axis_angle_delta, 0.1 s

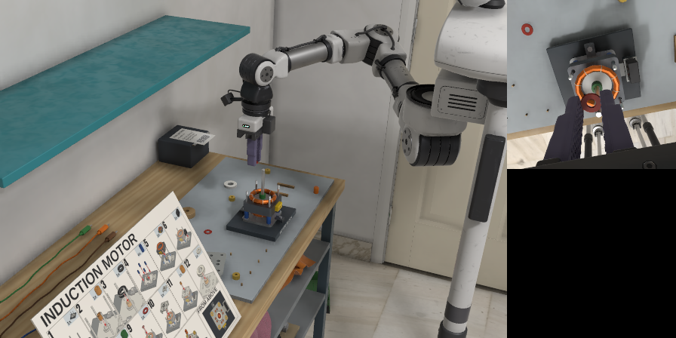R 644 12 1005, 1 1 -100, -1 -100 -1, 18. Base. Camera 102 1380 1733, 33 -83 -46, -93 -38 2

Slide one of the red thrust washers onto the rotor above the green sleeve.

position: -1.3 -0.1 -0.1; rotation: 0.18 0.97 -0.16 0.3; gripper: 1.5
base: 0.0 0.0 0.0
